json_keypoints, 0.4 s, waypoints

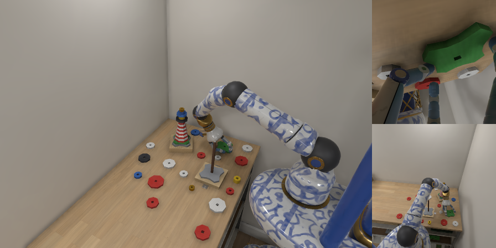R 484 -157 18, -49 -26 -83, -33 -83 46, 72, tips 0 -8 146, 79 45 142, -29 17 147. Base. Camera 2 738 843, 53 -64 -56, -76 -65 2
{"arm": {"points": [543.1, -125.5, 117.5, 499.3, -118.8, -3.1, 468.9, -194.9, 38.9], "thumb": [0.0, -8.0, 146.4], "index": [78.7, 45.2, 142.2], "middle": [-29.1, 16.6, 146.6]}, "base": [0.0, 0.0, 0.000]}

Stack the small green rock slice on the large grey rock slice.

{"arm": {"points": [542.5, -126.4, 118.1, 499.3, -119.7, -2.2, 469.5, -193.7, 37.3], "thumb": [0.0, -11.0, 148.0], "index": [71.7, 41.2, 145.2]}, "base": [0.7, -0.6, 0.000]}
